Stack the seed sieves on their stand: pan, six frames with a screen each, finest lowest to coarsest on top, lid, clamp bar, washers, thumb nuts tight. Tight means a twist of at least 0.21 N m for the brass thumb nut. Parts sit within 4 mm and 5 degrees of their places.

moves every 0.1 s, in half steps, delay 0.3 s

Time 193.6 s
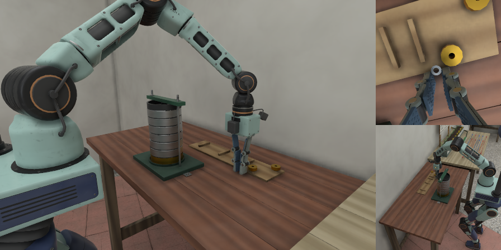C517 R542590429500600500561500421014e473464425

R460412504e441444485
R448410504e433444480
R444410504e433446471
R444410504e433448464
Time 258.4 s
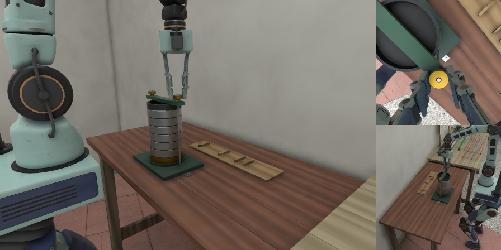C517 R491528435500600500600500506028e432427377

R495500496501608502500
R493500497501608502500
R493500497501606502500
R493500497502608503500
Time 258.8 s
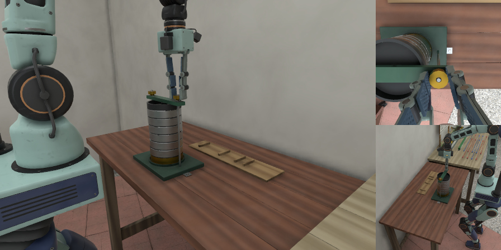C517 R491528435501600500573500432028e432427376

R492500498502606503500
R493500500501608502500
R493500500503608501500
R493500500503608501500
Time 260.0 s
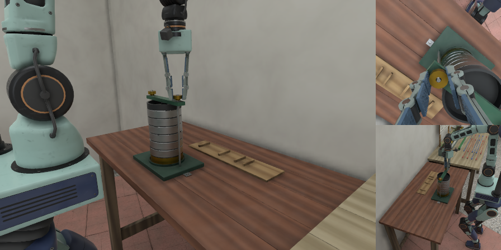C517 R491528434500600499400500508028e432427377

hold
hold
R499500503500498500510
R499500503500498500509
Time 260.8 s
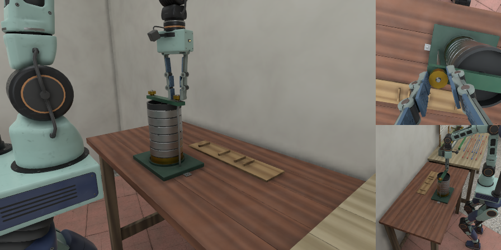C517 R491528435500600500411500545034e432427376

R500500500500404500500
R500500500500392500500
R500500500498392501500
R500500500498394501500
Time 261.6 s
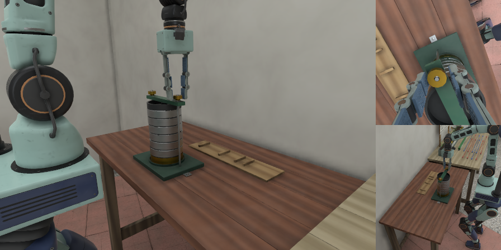C517 R491528435500600500417500444037e432427377

R500500500500392500500
R500500500498392501500
R500500500498392501500
R500500500500392500500
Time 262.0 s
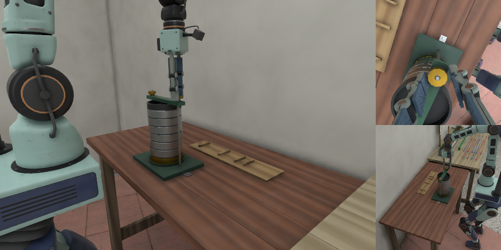C517 R491528435500600500485500401037e432427376

R500500500500392500500
R500500500499394498500
R500500500499394498500
R500500500498394501500
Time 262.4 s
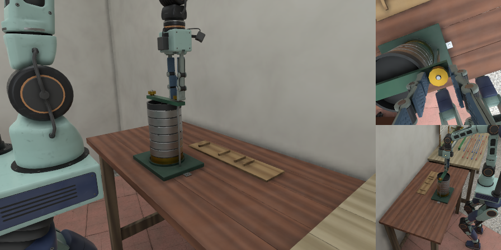C517 R491528435500600500563500422037e432427376

R500500500498394501500
R500500500499394498500
R500500500499392498500
R500500500500392500500
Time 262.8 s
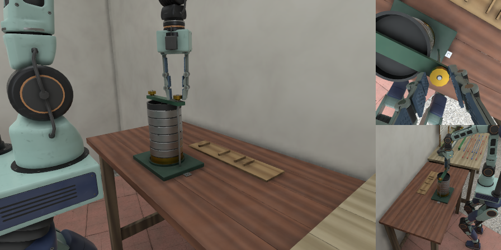C517 R491528435500600500600500493037e432427376

R500500500500394500500
R500500500500392500500
R500500500497394499500
R500500500497394499500
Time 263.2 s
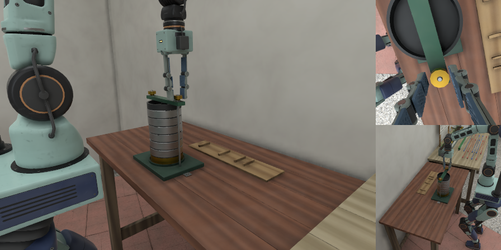C517 R491528435500600500573500568037e432427376

R500500500500392500500
R500500500500392500500
R500500500500418500500
R500500500500462500500
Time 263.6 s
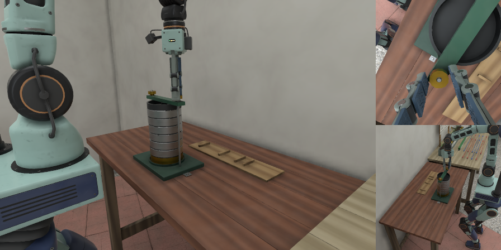C517 R491528435500600500500500600037e432427376

hold
hold
hold
R500500500500500500463
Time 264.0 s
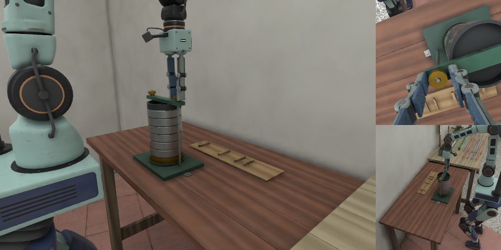C517 R491528435500600500445500583037e432427376

hold
hold
hold
hold
hold
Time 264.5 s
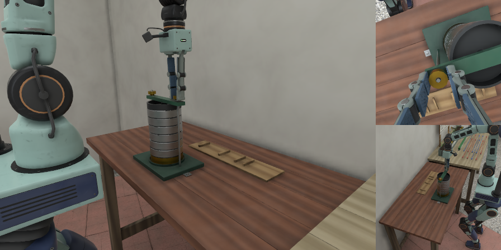C517 R491528435500600500445500583029e432427376

R500500500500524500500
R500500500500568500500
R500500500500598500500
R500500500500608500500
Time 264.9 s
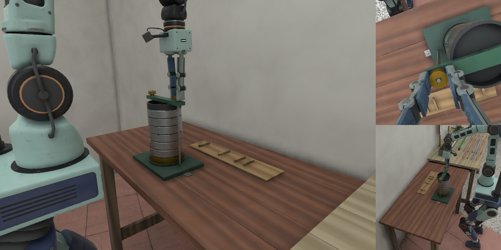C517 R491528435500600500445500583028e432427376

R500500500502606499500
R499500498502606499500
R501500497502608499500
R501500497503608501500
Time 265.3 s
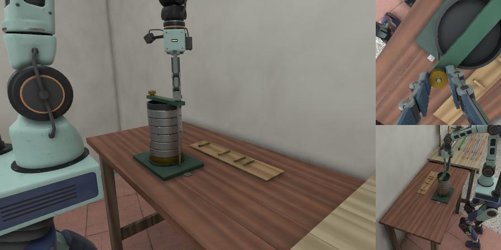C517 R491528435500600500507500600028e432427377

R500500496503608501500
R498500497500608500500
R498500497500606500500
R497500495500606500500
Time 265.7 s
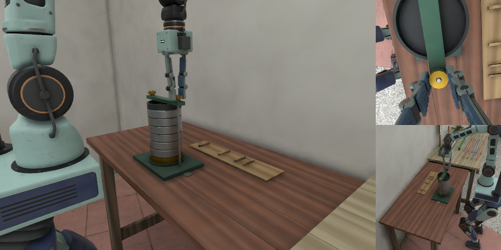C517 R491528435500600500578500563028e432427377

R497500495500608500500
R497500495501608502500
R495500496501608502500
R495500496501608502500
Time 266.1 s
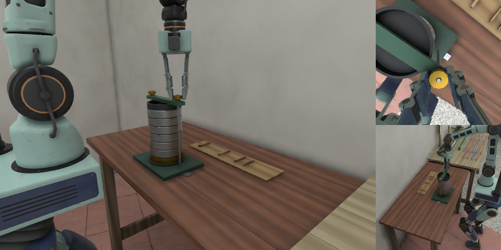C517 R491528435500600500599500487028e432427377

R493500497501606502500
R493500497501606502500
R493500497501608502500
R493500497502608503500
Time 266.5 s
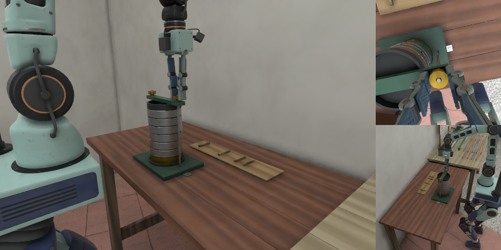C517 R491528435501600500557500418028e432427377

R493500500504606502500
R493500500503606501500
R493500500503608501500
R494500501503608501500
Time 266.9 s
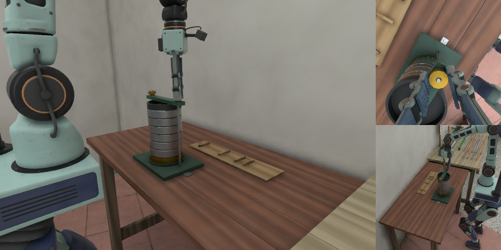C517 R491528435501600499479500402028e432427377

R494500501503608501500
R494500501503606501500
R495500503503608501500
R497500502503608501500
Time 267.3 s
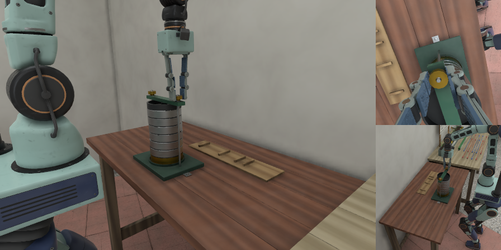C517 R491528435500600500414500449028e432427377

R497500502502584499500
R497500502500540500500
hold
hold
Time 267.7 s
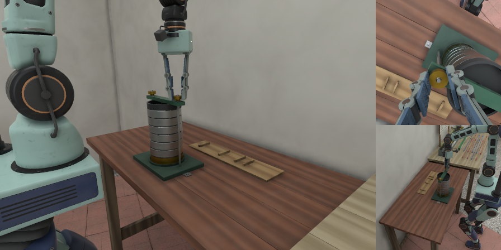C517 R491528434500600500404500528028e432427377

R498500501500500500510
R498500501500500500509
hold
hold
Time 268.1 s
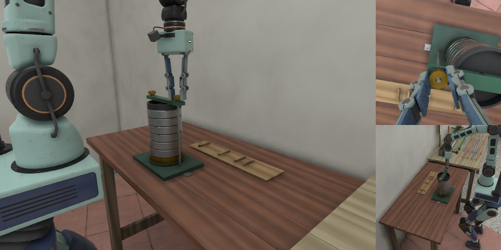C517 R491528434500600500411500545028e432427377

R500500500500492500500
R500500500500454500500
R500500500500412500500
R500500500500396500500
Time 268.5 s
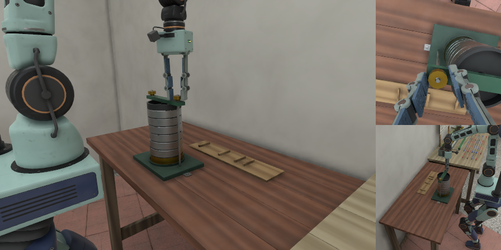C517 R491528435500600500411500545037e432427377

R500500500500394500500
R500500500498394501500
R500500500498394501500
R501500502500392500500
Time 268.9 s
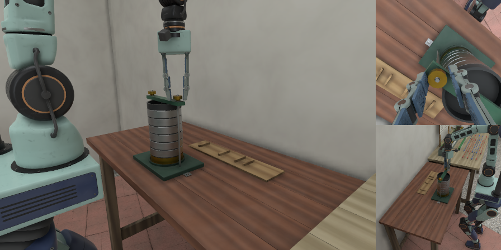C517 R491528435500600500400500491037e432427376

R500500500500392500500
R498500501499390498500
R498500501499392498500
R500500500500392500500
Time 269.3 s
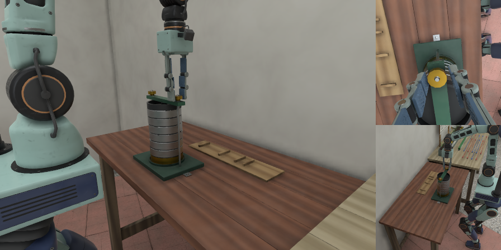C517 R491528435500600500438500422037e432427377

R502500499498394501500
R502500499498394501500
R500500500500394500500
R500500500500394500500
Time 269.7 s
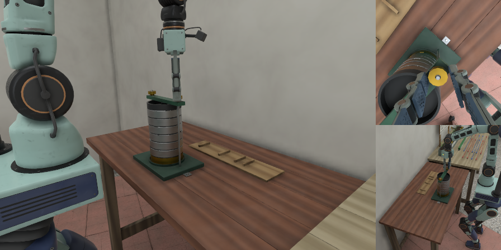C517 R490528435500600500517500401037e432427376

R500500500499392498500
R500500500499392498500
R500500500500394500500
R500500500498394501500
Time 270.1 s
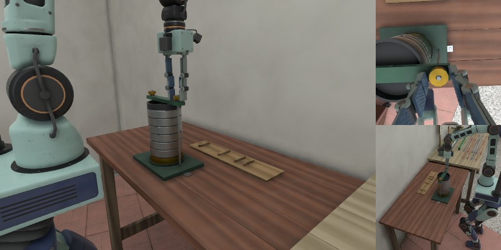C517 R491528435500600500583500444037e432427377

R500500500497394499500
R500500500499392498500
R500500500500394500500
R500500500500394500500
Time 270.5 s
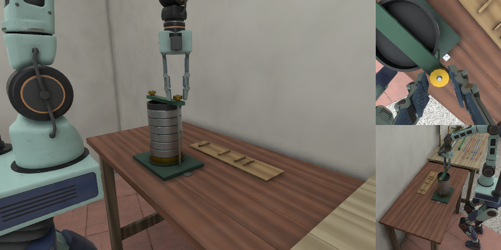C517 R491528435500600500597500523037e432427377

R500500500500392500500
R500500500500392500500
R500500500499394498500
R500500500499394498500
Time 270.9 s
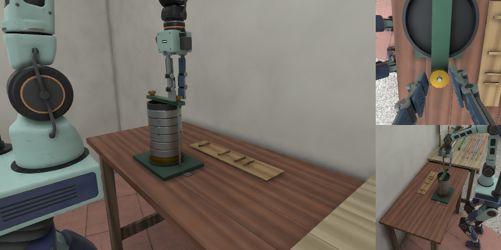C517 R491528435500600500549500587037e432427376

R498500501498400501500
R500500500498438501500
R500500500500480500500
hold
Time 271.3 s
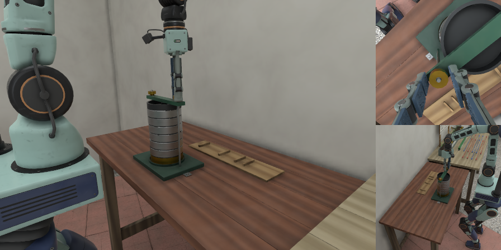C517 R491528435500600500470500595037e432427376

hold
R500500500500500500463
R500500500
hold
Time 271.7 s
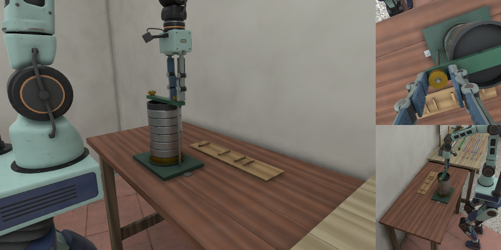C517 R490528435500600500445500583037e432427377

hold
hold
hold
R501500502500508500500
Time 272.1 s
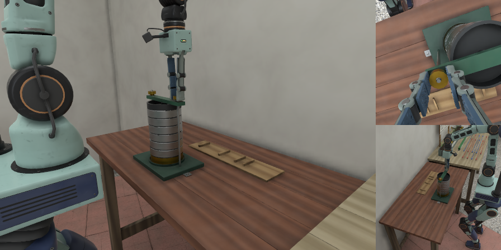C517 R491528435500600500445500583028e432427376

R501500502500546500500
R501500502502586499500
R500500500502604499500
R500500500502608499500
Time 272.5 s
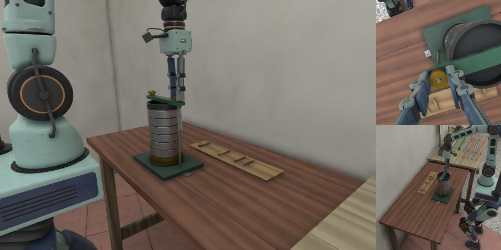C517 R491528435500600500447500585028e432427377

R502500499503608501500
R501500497503606501500
R501500497502606499500
R501500497500608500500
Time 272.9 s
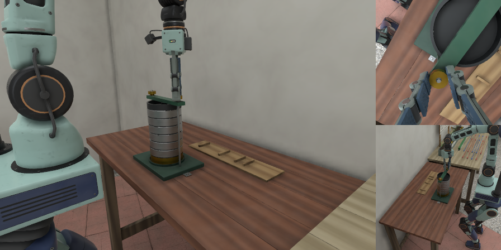C517 R490528435500600500517500599028e432427377

R500500496500608500500
R500500496500608500500
R499500494502608499500
R497500495502606499500
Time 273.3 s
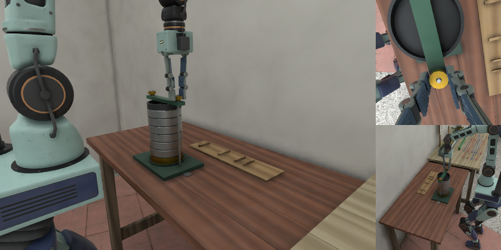C517 R491529435500600500583500555028e432427377

R497500495500608500500
R495500496501608502500
R494500494501608502500
R494500494501608502500
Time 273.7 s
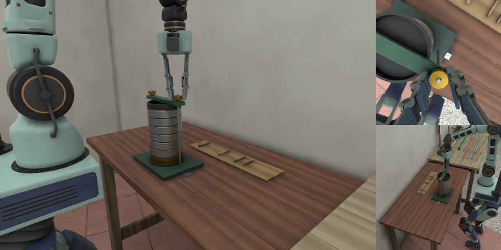C517 R491529435501600500597500476028e432427377

R493500497499608503500
R493500497502606503500
R492500498502606503500
R492500498501608502500
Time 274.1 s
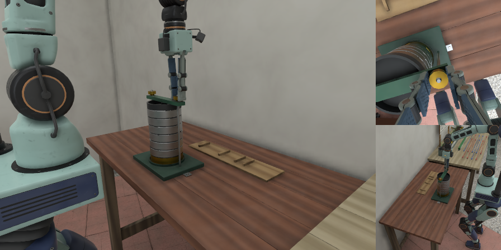C517 R491529435501600500548499412028e432427377

R493500500501608502500
R493500500503608501500
R493500500503608501500
R494500501503606501500
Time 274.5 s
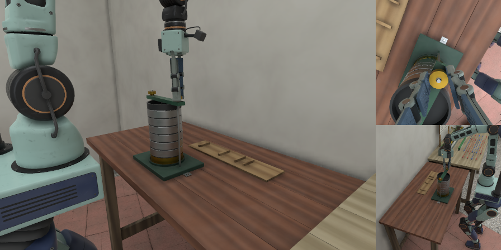C517 R492529435501600499469500405028e432427377

R494500501503606501500
R495500503503608501500
R495500503503608501500
R497500502503600501500
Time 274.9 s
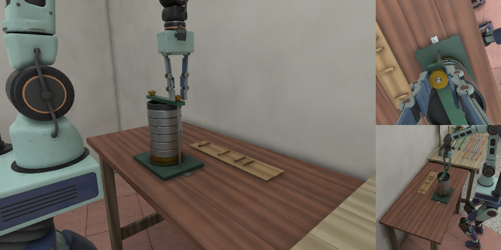C517 R491529434500600499409500458028e432427377

R497500502502560499500
R498500504502520499500
hold
hold
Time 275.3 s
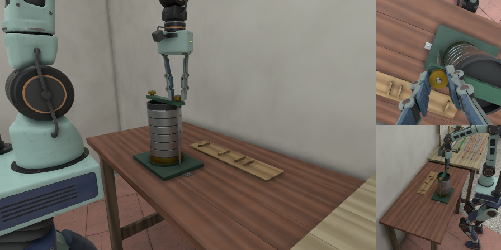C517 R491529434500600499407500536028e432427377

R498500504500500500510
R499500503500500500509
R498500501
hold
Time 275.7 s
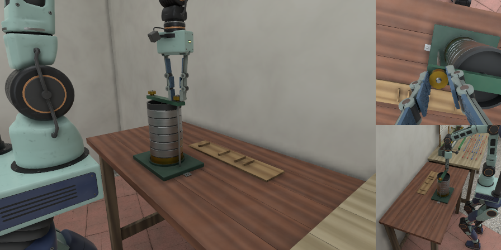C517 R491529434500600500411500545028e432427377

R500500500500474500500
R500500500500432500500
R500500500500404500500
R500500500500394500500
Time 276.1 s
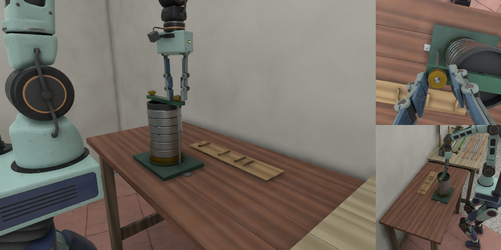C517 R491529435500600500411500545037e432427377

R500500500500394500500
R500500500500394500500
R499500498498392501500
R500500500497394499500
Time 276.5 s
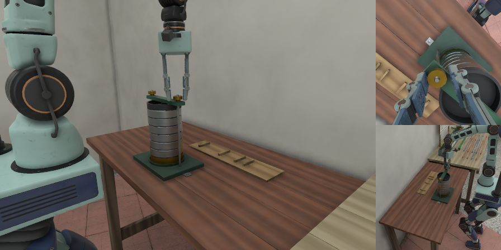C517 R491529435500600500402500481037e432427377

R500500500500392500500
R500500500500394500500
R502500499500394500500
R500500500498392501500
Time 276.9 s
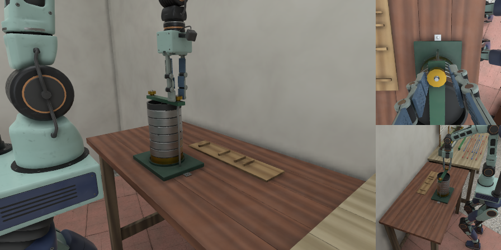C517 R491529435500600500447500415037e432427377

R500500500497392499500
R500500500499394498500
R500500500500392500500
R500500500500394500500
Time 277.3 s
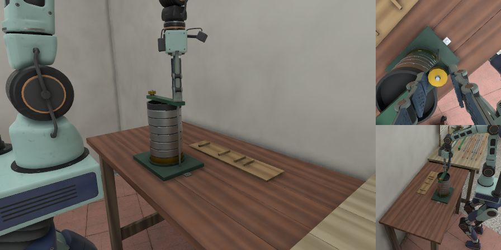C517 R491529435500600500526500403037e432427377

R500500500500394500500
R500500500498394501500
R500500500497392499500
R500500500499392498500
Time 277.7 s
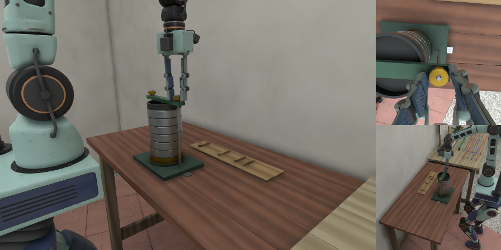C517 R491529435500600500589500454037e432427377

R500500500500392500500
R500500500500392500500
R500500500500394500500
R500500500499392498500
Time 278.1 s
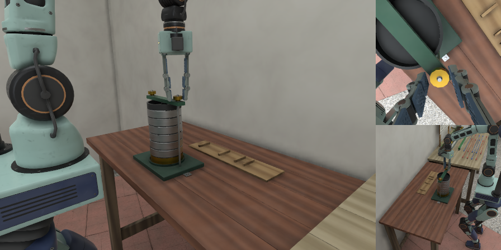C517 R491529435500600500595500533037e432427377

R500500500499394498500
R500500500498392501500
R500500500498394501500
R500502500500392500500
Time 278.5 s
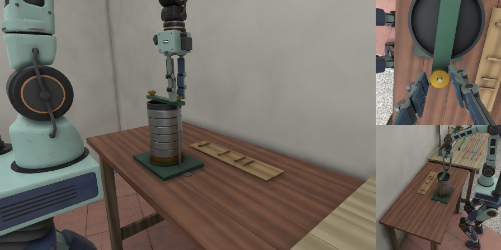C517 R491529435500600500540500592037e432427376

R500500500500416500500
R500500500500460500500
R500500500
hold
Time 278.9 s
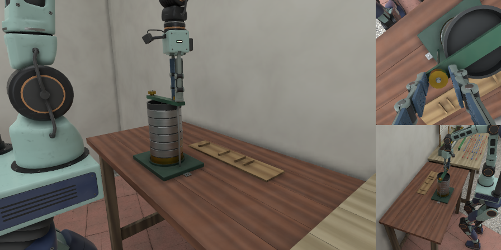C517 R491529435500600500460500592037e432427377

hold
R500500500500502500463
hold
hold
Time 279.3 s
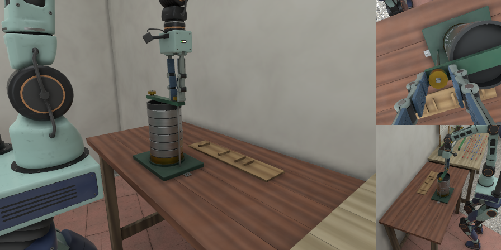C517 R491529435500600500444500583037e432427377

hold
hold
hold
R500500500500522500500
